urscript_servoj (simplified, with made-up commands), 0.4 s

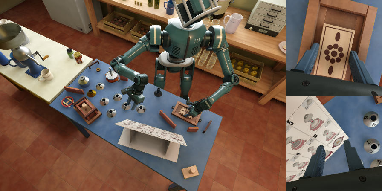R joints 71 52 -50 98 -126 113 80, 523 -369 272, 26 -31 -91, -77 -63 0, 36. L joints 52 24 -65 84 -104 84 -70, 447 44 32, -19 -34 -92, -86 50 -1, 57. Torso joints 416. Base. Camera 1003 -294 1152, -53 0 -85, 0 100 0
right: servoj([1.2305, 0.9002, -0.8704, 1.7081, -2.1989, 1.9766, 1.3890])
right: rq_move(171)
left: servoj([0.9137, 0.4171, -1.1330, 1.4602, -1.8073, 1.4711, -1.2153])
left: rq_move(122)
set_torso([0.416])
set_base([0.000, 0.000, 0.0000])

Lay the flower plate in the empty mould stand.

right: servoj([1.2307, 0.8994, -0.8708, 1.7066, -2.1994, 1.9762, 1.3884])
left: servoj([0.9113, 0.4112, -1.1304, 1.4371, -1.7941, 1.4720, -1.2321])
left: rq_move(137)
set_base([0.000, 0.000, -0.0001])
